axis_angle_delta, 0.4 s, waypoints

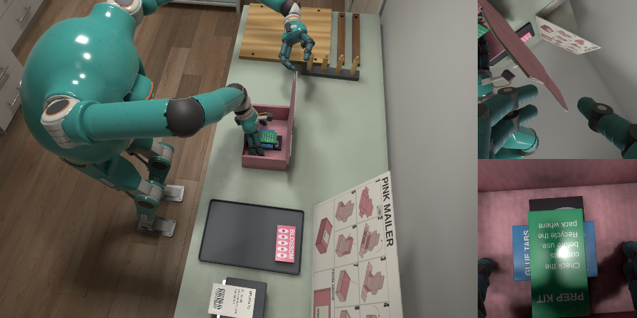R 546 -9 19, 37 -1 -93, 2 -100 2, 126, tips 0 -75 146, 12 74 147, -12 76 146. L 637 171 223, 19 -98 -10, 77 9 63, 40, tips 0 29 145, 12 -28 147, -12 -28 146. Base. Camera 608 -721 1095, -10 50 -86, 99 15 -3

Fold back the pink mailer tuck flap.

right position: -0.1 -0.2 -0.7; rotation: 0.25 0.95 0.18 0.3; thumb: 0.0 -0.1 0.0; index: 0.0 0.0 0.0; middle: 0.0 -0.4 0.2
left position: 0.0 -8.2 0.7; rotation: 0.18 -0.98 -0.11 7.8; gripper: 4.0; thumb: 0.0 0.0 0.0; index: 0.0 0.0 0.0; middle: 0.0 0.0 0.0
base: 0.0 0.0 0.0
